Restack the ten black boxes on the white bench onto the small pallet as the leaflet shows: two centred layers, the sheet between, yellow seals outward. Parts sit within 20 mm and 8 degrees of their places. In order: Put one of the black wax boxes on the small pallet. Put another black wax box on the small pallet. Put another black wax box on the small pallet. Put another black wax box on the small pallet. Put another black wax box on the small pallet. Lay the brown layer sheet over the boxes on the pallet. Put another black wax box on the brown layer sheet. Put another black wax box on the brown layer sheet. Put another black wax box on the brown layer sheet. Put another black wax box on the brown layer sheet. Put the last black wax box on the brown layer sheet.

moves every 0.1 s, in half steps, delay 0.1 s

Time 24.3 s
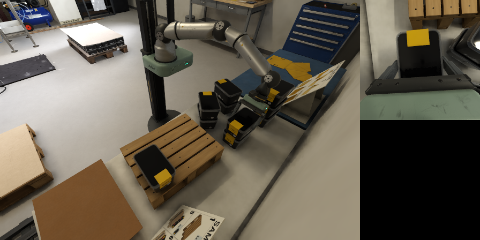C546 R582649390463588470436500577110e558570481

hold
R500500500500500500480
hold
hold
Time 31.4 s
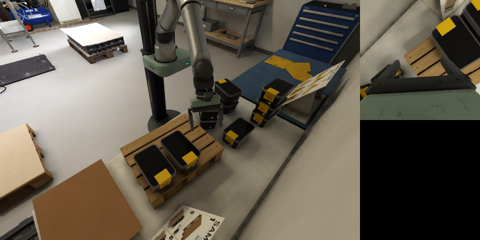C546 R535628365510590458401509494110e511527465

R564514544503534494500
R566514544503536494500
R565512542503536494500
R565512542503536494500
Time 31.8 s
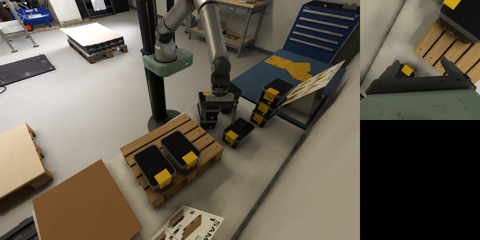C546 R551631376503591458404514525110e527530474

R564514544503536494500
R566512542501534494500
R565514542501534494500
R564520544501536494500
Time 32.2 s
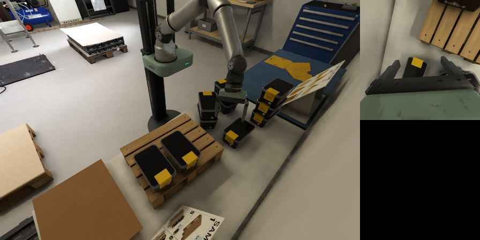C546 R564634384497591460414518547110e541536483

R566528544500536496500
R563548542498532496500
R555564537499528494500
R538560523498520496500
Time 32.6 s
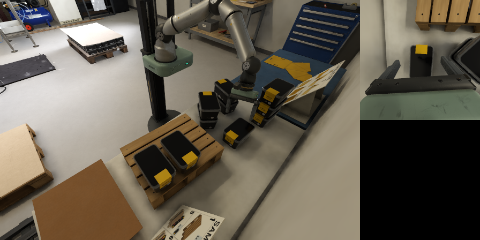C546 R578642394490592461430521568110e554547490

R521548512500512498500
R507532507
R502516502
R500506500
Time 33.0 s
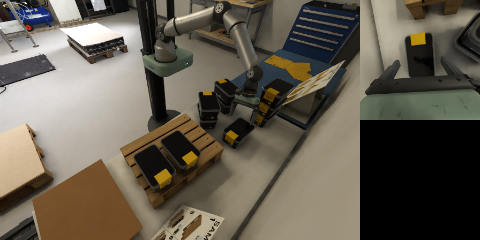C546 R582651396488592462436522573110e557553490

R500502500
hold
hold
R497516492
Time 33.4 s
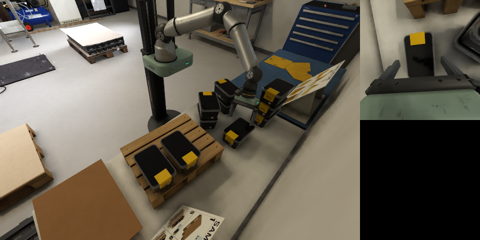C546 R582652396488592462436522573110e557553490

R492534481498498500500
R492546479
R498546482
R505536484502500502500
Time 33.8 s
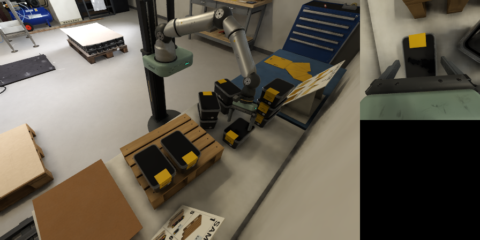C546 R581662392488592462435522573110e557560486

R507524487506500505500
R507520491511500509500
R505524494517500514500
R504528496519500516500
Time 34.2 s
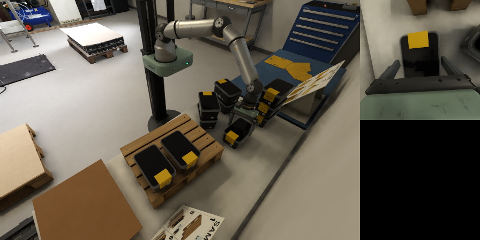C546 R582666390481593469434511574110e557569480

R500526498519500516500
R500518500511500509500
hold
hold
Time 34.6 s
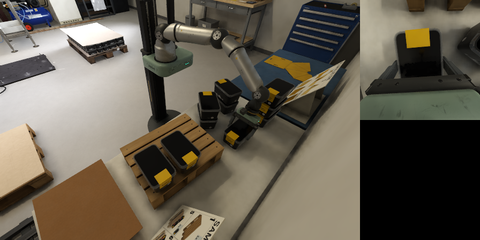C546 R582670390474594478433499575110e555578474

R500500500500500500480
hold
hold
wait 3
R498484498500498500500
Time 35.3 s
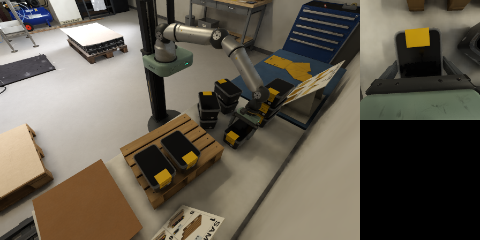C546 R583670390474594478433499575109e555578474

R496464498500496500500
R489430493498490500500
R479402488498482500500
R471390485500476500500
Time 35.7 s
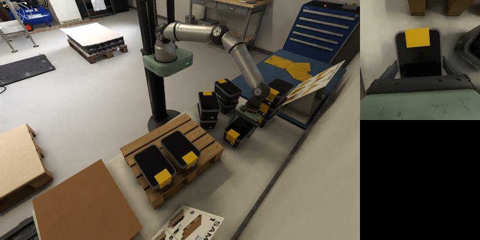C546 R580660389476594476429500570109e554566477

R467392483500474500500
R464394481500472500500
R464394481500470500500
R462396480500470500500
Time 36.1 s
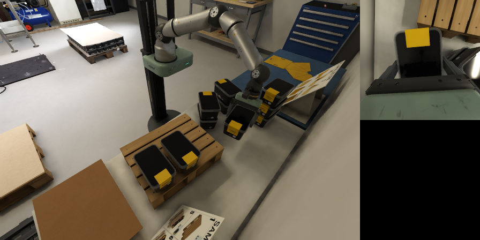C546 R573636385482594471415500553109e546546479

R460402480500470500500
R458432478500468500500
R456464476500464500500
R456488476500464500500
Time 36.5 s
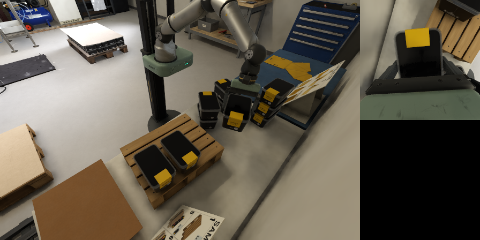C546 R564620380489594468405500530109e536534478

R454496478500464500500
R454504480500464500500
R454506478500464500500
R454506478500462500500
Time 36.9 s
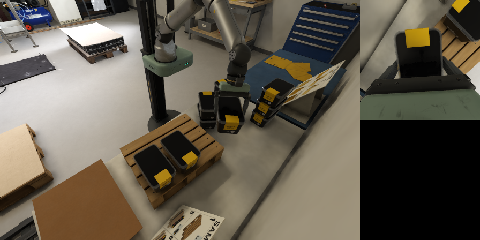C546 R553620375499594466400500502109e525529473

R454508478500462500500
R454508480500464500500
R454510480500464500500
R454512480500464500500
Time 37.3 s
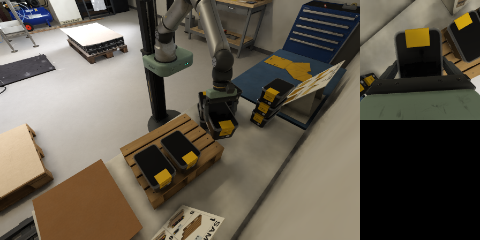C546 R543623370509594467404500472109e512527466

R454518480500464500500
R456526480500464500500
R457530482500466500500
R471532487500476500500
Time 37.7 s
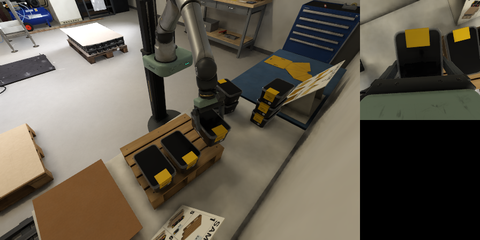C546 R533629365518594471416500447109e500530457

R484528495500488500500
R496514500
R498500502
hold
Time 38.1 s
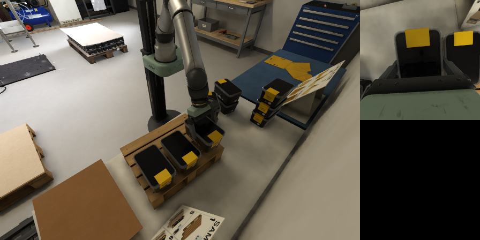C546 R530634364520594473421500439109e497533455

hold
R498512502
R498528502
R498536500
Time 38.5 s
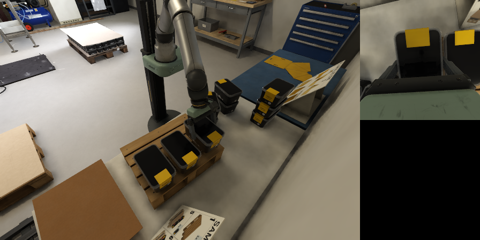C546 R530638364520594473420500439109e497534454

R500534500
R500528502
R500518502
hold
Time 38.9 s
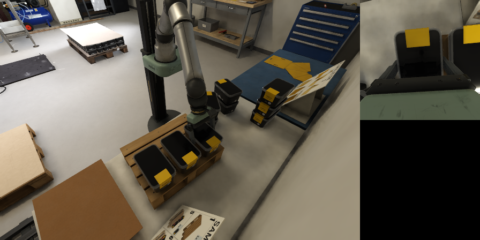C546 R530645364520594473420500440109e498538451

hold
hold
R500502500500500500510
hold
R500502502
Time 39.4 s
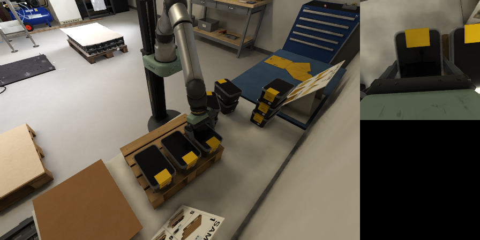C546 R530645364520594472420499440110e498538451

hold
hold
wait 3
R500486500
R500470500
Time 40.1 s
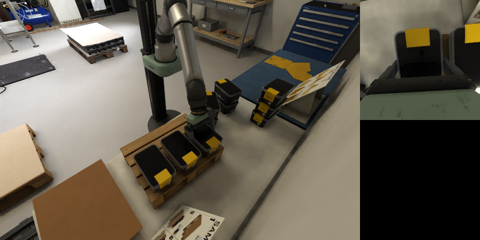C546 R530644364520594473420500440110e498537451

R500454500
R504442502500498500500
R521434512498490498500
R540432526494482497500
